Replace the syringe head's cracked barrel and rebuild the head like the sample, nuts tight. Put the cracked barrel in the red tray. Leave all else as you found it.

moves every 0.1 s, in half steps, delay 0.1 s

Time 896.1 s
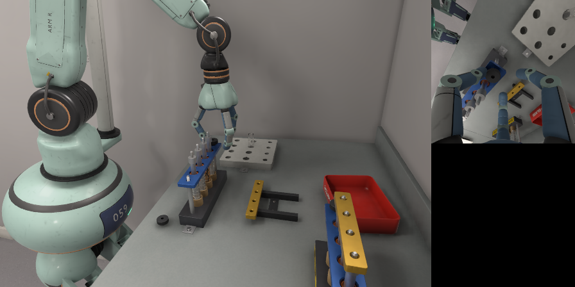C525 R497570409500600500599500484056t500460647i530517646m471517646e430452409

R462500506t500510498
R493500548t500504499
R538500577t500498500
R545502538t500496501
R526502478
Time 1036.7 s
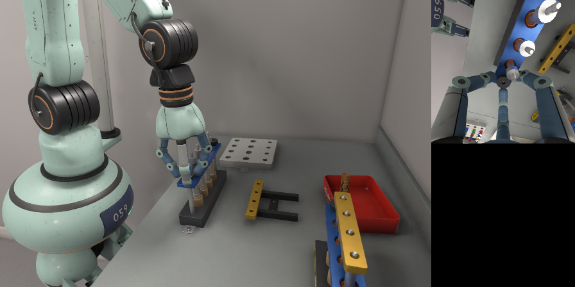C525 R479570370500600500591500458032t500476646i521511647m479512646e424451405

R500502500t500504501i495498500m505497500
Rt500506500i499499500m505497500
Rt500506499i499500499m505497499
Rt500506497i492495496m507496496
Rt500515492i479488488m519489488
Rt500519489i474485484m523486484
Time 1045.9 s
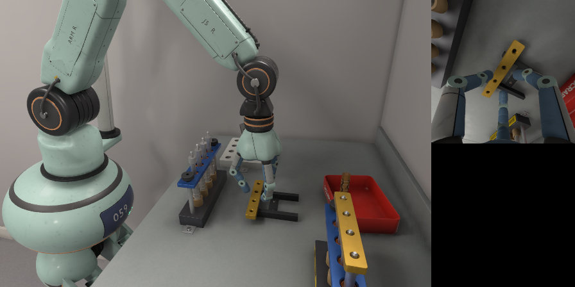C525 R517590381500600500596500472042t500472646i525514646m475515646e457467398

R498518501
R498514501
R500510500
R500506500
hold
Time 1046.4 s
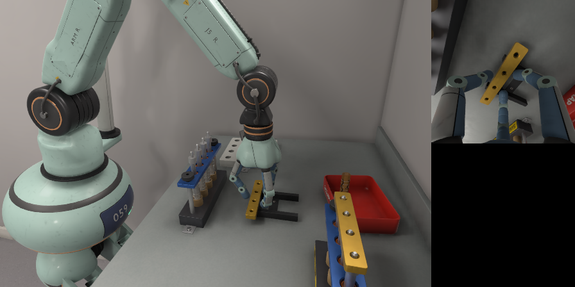C525 R517594381500600500596500472042t500472646i525514646m475515646e460468398

hold
hold
Rt500508500i493497500m507495500
hold
Ri494497500
Rt500505500i496497500
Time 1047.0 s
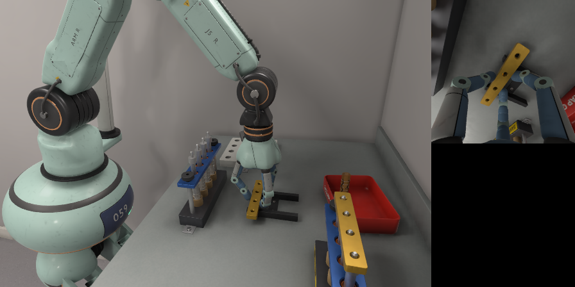C525 R517595381500600500596500472031t500477647i520512647m480512647e460469398

Rt500507500i495496500m504496500
Rt500508499i494494499m505495500
Rt500509497i494493498m506494499
Rt500510496i495491497m506492498
Rt500510494i496490496m506491496
hold
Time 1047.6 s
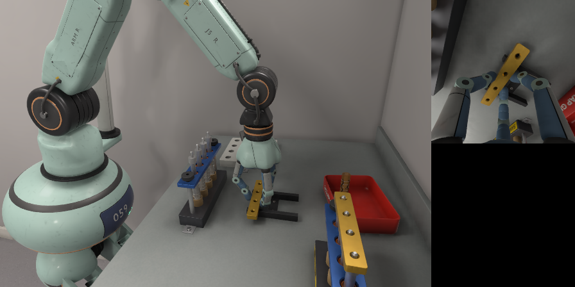C525 R517594381500600500596500472027t500478648i517512648m483512648e460468398

hold
hold
R500496500
R500492500
R500484500
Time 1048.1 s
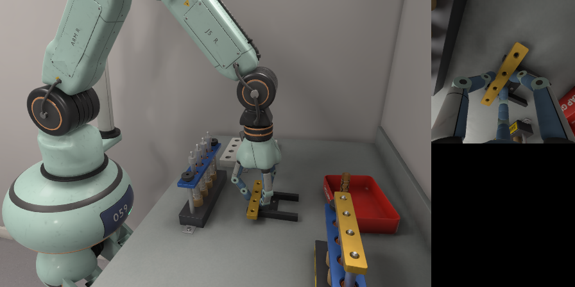C525 R517594381500600500596500472026t500477647i518510647m484511647e460468398

R498476501
R486456504
R471436510
R453416515
R438404520501502502500
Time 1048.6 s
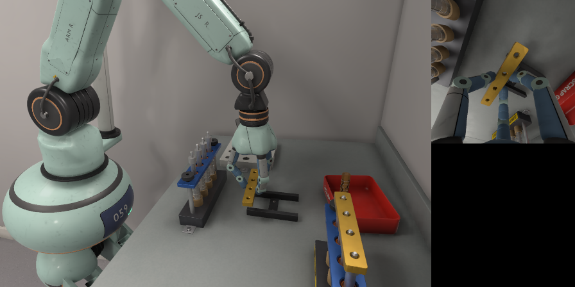C525 R514584382500600500596500472026t500477647i518510647m484511647e452463400

R430404522
R430408522
R443428517
R459450512
R480474505
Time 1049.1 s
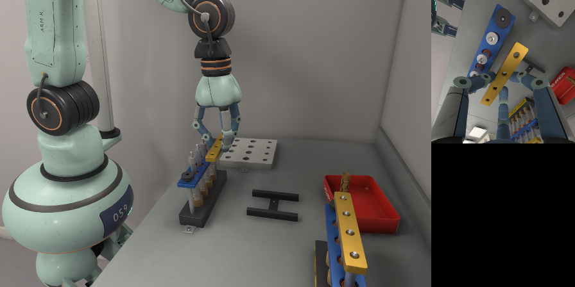C525 R496560387500600500596500471026t500477647i518510647m484510647e426451407

R494490501
hold
hold
R487502505498506501500
R475500510498508501500
